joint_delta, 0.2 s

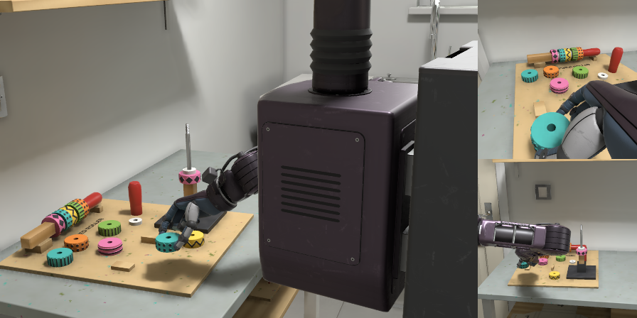R joints 71 76 -102 128 12 -36 128, 453 -193 80, 23 60 -77, 93 -37 0, 29, tips 12 11 105, 12 67 105, 5 36 56, -8 34 51, -18 33 46. Torso joints 662. Base. Camera -188 607 541, 50 -82 -29, -86 -51 -2

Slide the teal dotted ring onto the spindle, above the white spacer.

R559538524506612460456485t501515498i502486498m500500499r500500499l501500499 B500500500
